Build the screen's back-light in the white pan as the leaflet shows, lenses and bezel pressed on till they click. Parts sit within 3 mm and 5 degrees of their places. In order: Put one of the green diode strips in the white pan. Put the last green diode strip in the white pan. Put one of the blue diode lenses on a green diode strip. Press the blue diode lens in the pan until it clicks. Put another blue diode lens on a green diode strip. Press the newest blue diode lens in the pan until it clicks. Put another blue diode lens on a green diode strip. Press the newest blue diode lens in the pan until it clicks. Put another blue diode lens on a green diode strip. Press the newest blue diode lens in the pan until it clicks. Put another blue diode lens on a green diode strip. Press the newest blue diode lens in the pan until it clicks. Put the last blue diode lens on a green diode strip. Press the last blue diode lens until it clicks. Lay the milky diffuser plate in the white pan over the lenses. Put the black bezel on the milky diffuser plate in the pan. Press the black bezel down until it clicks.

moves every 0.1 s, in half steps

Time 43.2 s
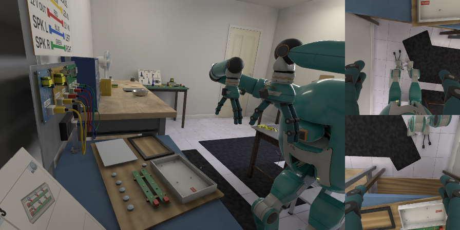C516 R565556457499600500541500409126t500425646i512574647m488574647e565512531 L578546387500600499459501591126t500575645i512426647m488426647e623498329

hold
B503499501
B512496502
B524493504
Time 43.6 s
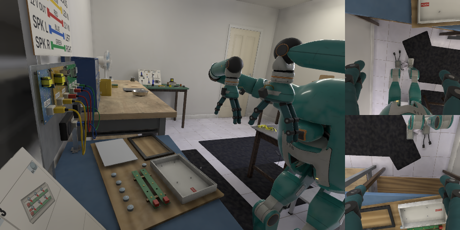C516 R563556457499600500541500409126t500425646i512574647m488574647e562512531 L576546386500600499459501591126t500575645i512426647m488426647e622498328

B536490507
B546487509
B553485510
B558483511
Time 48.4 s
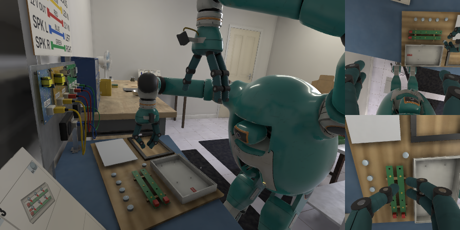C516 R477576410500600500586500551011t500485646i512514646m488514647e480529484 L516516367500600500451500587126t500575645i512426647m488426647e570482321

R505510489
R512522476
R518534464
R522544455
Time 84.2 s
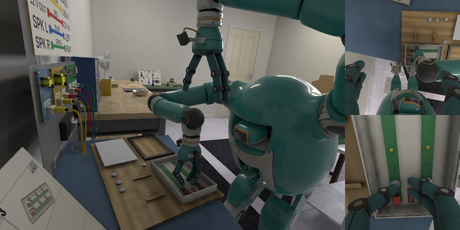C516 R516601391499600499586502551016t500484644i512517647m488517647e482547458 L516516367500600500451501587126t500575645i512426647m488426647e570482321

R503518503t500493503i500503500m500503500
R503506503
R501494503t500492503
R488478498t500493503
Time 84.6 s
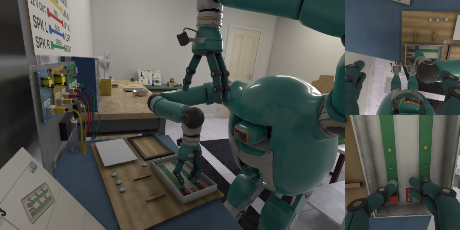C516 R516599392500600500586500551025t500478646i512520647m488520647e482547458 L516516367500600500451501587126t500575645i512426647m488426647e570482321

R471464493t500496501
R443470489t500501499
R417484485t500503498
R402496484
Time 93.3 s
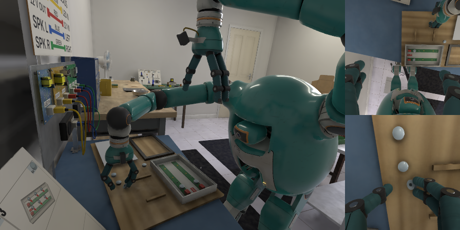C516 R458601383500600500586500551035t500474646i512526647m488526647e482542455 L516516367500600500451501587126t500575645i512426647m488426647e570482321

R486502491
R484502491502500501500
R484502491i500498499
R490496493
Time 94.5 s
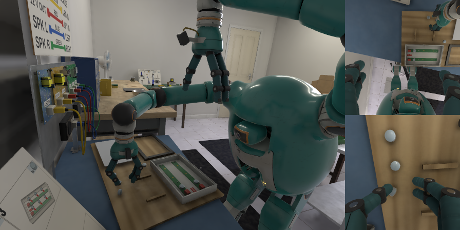C516 R462598385500600501586500551034t500474646i512525646m488526646e481540458 L516516367500600500451500587126t500575645i512426647m488426647e570482321

hold
hold
hold
R499500496500508500500
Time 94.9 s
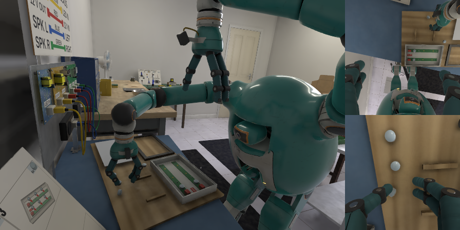C516 R462598385500600501586500550034t500474646i512525646m488526646e481540458 L516516367500600500451500587126t500575645i512426647m488426647e570482321

R496500492500520500500
R495500490500528500500
R493500489500532500500
R491500487499534502500
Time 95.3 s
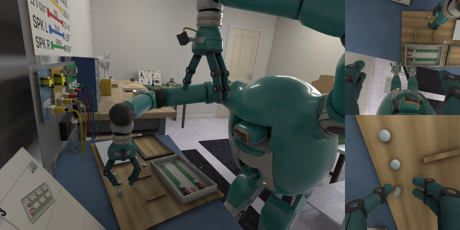C516 R461598383500600501595500531034t500474646i512525646m488526646e481541455 L516516367500600500451501587126t500575645i512426647m488426647e570482321

R490500484499536502500
R490500484500536500500
R490500484500534500500
R491500487500534500500
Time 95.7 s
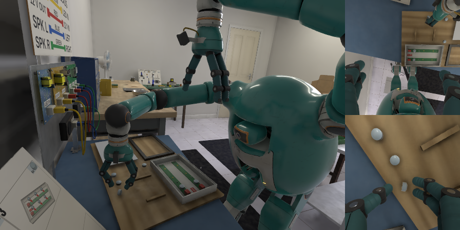C516 R459598379500600501600500505034t500474646i512525646m488526646e482541451 L516516367500600500451501587126t500575645i512426647m488426647e570482321

R491500489500534500500
R494500492500528500500
R496500492499518502500
R497500497499510502500
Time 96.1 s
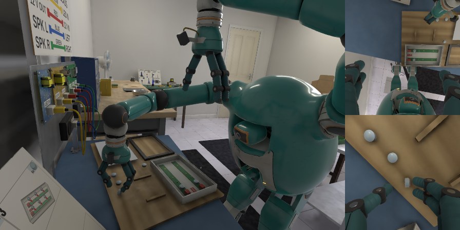C516 R457598378500600500599500487034t500474646i512525646m488526646e483541448 L516516367500600500451501587126t500575645i512426647m488426647e570482321

hold
hold
R502512501500502500500
R501522503
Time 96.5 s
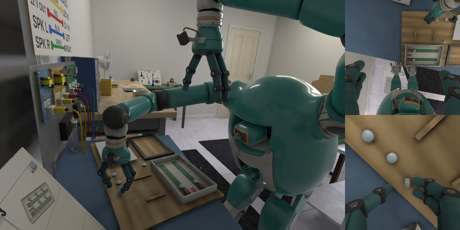C516 R458600378500600500599500485034t500474646i512525646m488526646e483542448 L516516367500600500451500587126t500575645i512426647m488426647e570482321

R501524503
R500518500
R500512500
R498508499
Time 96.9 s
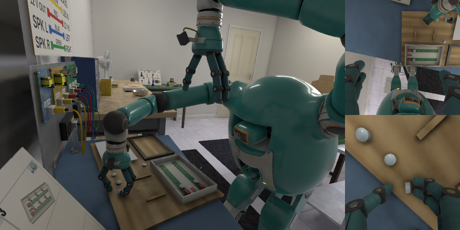C516 R457603378500600500599500485034t500474646i512525646m488526646e483544448 L516516367500600500451501587126t500575645i512426647m488426647e570482321

R496504501
R493502502
R491498501
R491494501
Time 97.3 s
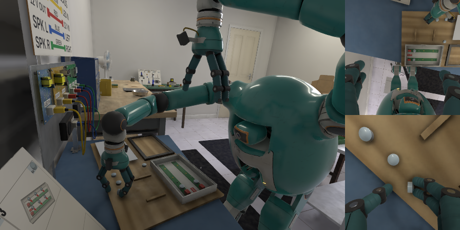C516 R456603378500600500599500485034t500474646i512525646m488526646e484544448 L516516367500600500451501587126t500575645i512426647m488426647e570482321

R491492501
R489492503
R487494502
R487496500
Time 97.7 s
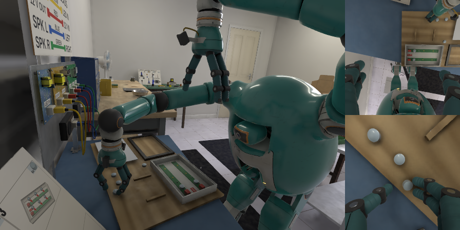C516 R453602379500600500599500485034t500474646i512525646m488526646e483543448 L516516367500600500451501587126t500575645i512426647m488426647e570482321

R489498501
R491496501
R493492502
R498488499
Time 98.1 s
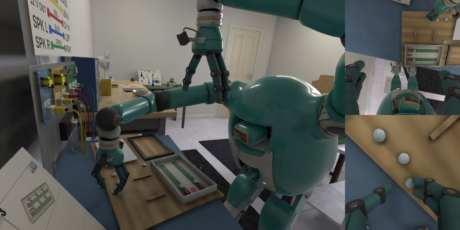C516 R452601379500600500599500485034t500474646i512525646m488526646e484542447 L516516367500600500451501587126t500575645i512426647m488426647e570482321

R507486498
R515488498
R521494498
R524498497e498494508
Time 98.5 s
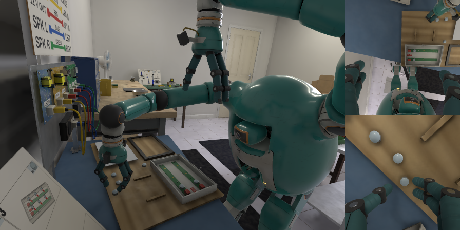C516 R455599378500600500599500485034t500474646i512525646m488526646e483542448 L516516367500600500451500587126t500575645i512426647m488426647e570482321

R518498497
hold
hold
hold
R493514502t500505500i500496500m500495500
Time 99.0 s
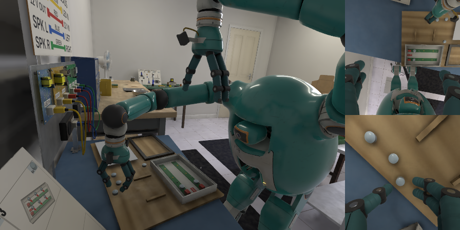C516 R457598378500600500599500485034t500474646i512525646m488526646e483541449 L516516367500600500451501587126t500575645i512426647m488426647e570482321

R489524503
R493526502m500495500
R497518501i500500501m500499500
R500514500t500501499i500499500
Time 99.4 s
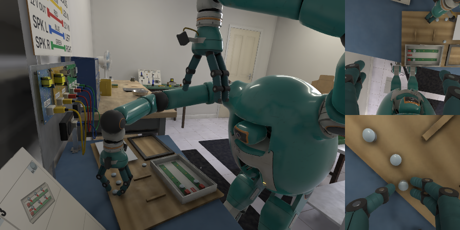C516 R455603379500600500599500485026t500479646i512522646m488521646e483543448 L516516367500600500451501587126t500575645i512426647m488426647e570482321

R500510500t500501500i500498500m500499500
Rt500500499m500499500
Rt500499500
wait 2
Rt500503500i500496500m500496500
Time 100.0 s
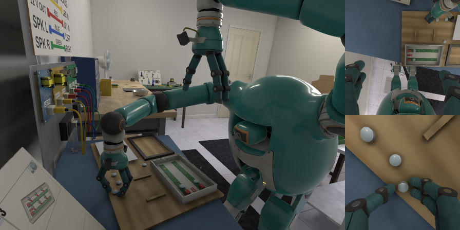C516 R455604379500600500599500485025t500479645i512520646m488520646e483544448 L516516367500600500451501587126t500575645i512426647m488426647e570482321

Rt500504500i500495500
Rm500495500
R498504499500502500500t500504500i500495500m500495500
Rt500504500i500496500m500495500
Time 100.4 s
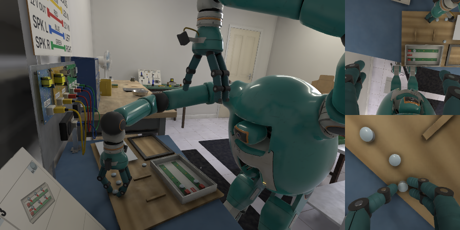C516 R455604379500600500599500485016t500483645i512515646m488519647e484544448 L516516367500600500451500587126t500575645i512426647m488426647e570482321

Rt500504500i500495500m500494499
R497504501500500500500t500504500i500495500
Rt500499500i500501500m500494499
Ri500501500m500495500
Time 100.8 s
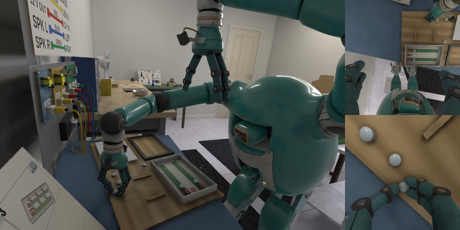C516 R455604379501600500599499485012t500485645i512514647m488514646e483544448 L516516367500600500451500587126t500575645i512426647m488426647e570482321

Rt500501500i500498499m500501500
hold
hold
R500500500i500498500
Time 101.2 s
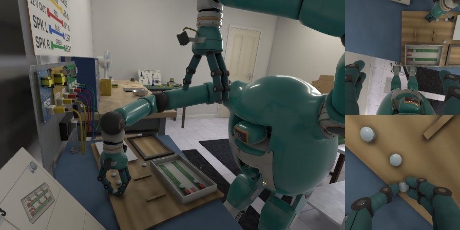C516 R455604379500600500599500485012t500486645i512513647m488515646e483544448 L516516367500600500451500587126t500575645i512426647m488426647e570482321

R502490501m500499500
R502476501
R507462504500492500500
R520456510500484500500
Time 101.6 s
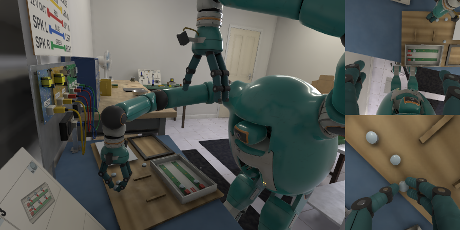C516 R457598379500600500599500489012t500485646i512513647m488515646e483542449 L516516367500600500451500587126t500575645i512426647m488426647e570482321

R547464523500478500500
R575478536501476498500
R588492546501474498500
R592498547501474498500e492500560
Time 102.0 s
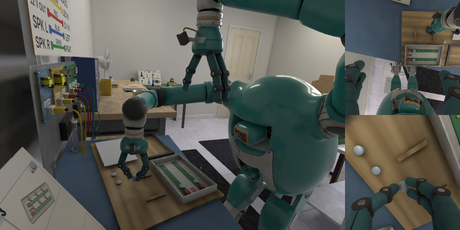C516 R472594387500600500600500507011t500485646i512513647m488515646e480541460 L516516367500600500451500587126t500575645i512426647m488426647e570482321

R596500549501476498500
R597500547501476498500
R597500547501474498500
R596500549501474498500
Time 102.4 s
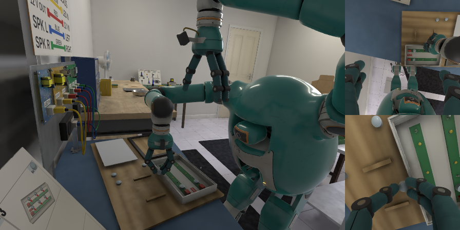C516 R493594398499600500597501526011t500485646i512513647m488515646e479541471 L516516367500600500451500587126t500575645i512426647m488426647e570482321

R596498549501476498500
R593500545501476498500
R580500539501476498500
R567500533501476496500
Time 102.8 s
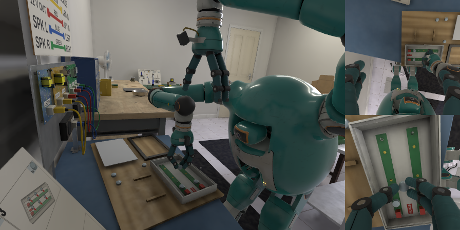C516 R511594407499600500590501543011t500485646i512513647m488515646e480542475 L516516367500600500451500587126t500575645i512426647m488426647e570482321

R551502526501480496500e500496500
R536504518501486498500e501498498
R519502508500492500500
hold
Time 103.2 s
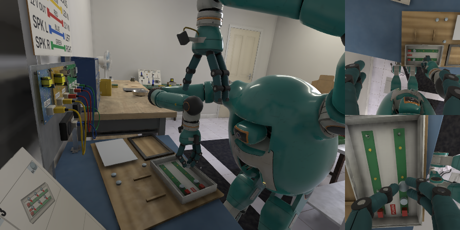C516 R518594411500600500586500551011t500485646i512513647m488515646e480542475 L516516367500600500451500587126t500575645i512426647m488426647e570481321

hold
hold
R493516502504500495500
R491532503507500490500
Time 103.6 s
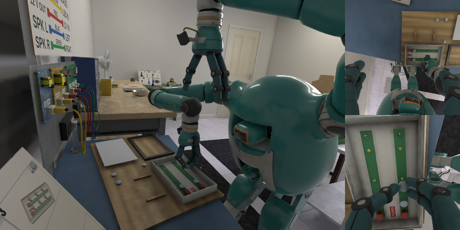C516 R517597411503600502586497551011t500485646i512513647m488515646e480543476 L516516367500600500451500587126t500575645i512426647m488426647e570482321

R493532502
R498522499
R500516500
R500512500
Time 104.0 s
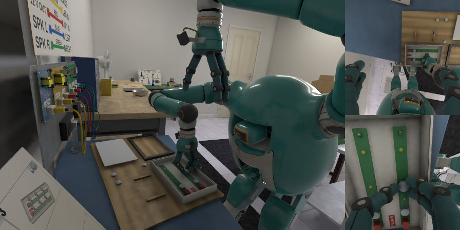C516 R517602411505600503586494551011t500485646i512513647m488515646e481546476 L516516367500600500451501587126t500575645i512426647m488426647e570482321

R500510500
R500506500
hold
hold
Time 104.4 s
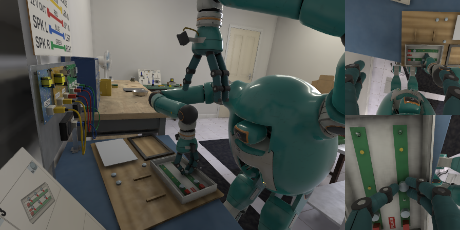C516 R517603411505600503586494551011t500485646i512513647m488515646e481547477 L516516367500600500451501587126t500575645i512426647m488426647e570482321

Ri500499500
Rt500501500i500500501
Rt500498500i500502500m500502500
Rt500497500i500503500m500503500
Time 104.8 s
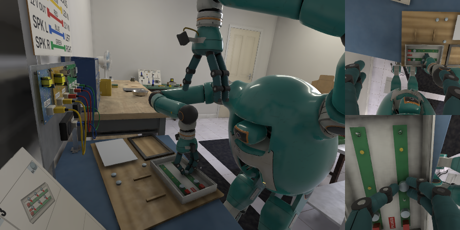C516 R517602411505600503586494551013t500485646i512514648m488515646e481547477 L516516367500600500451501587126t500575645i512426647m488426647e570482321

Rt500496500i500503499m500503500
Ri500503500m500501500
hold
Ri500501500
R500494500
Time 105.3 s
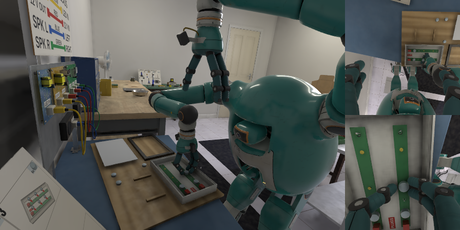C516 R517603411505600503586494551019t500481646i512517647m488517647e481547477 L516516367500600500451501587126t500575645i512426647m488426647e570482321

R500480500
R491476501497500503500
R477484506496500507500
R475500507496500507500
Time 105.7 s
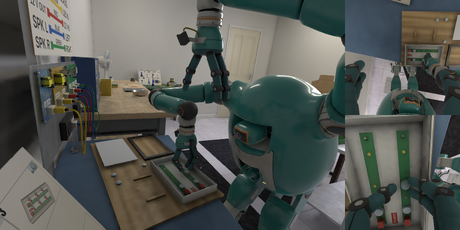C516 R515599412502600502586497551019t500481646i512517647m488517646e480544478 L516516367500600500451500587126t500575645i512426647m488426647e570482321

R486512504
R497518501499500502500
R500520500
R498522499
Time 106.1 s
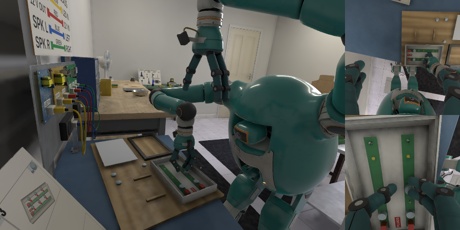C516 R513601412501600500586499551018t500481646i512517647m488516645e481545480 L516516367500600500451500587126t500575645i512426647m488426647e570481321

Rm500501502
hold
Rm500502504
hold
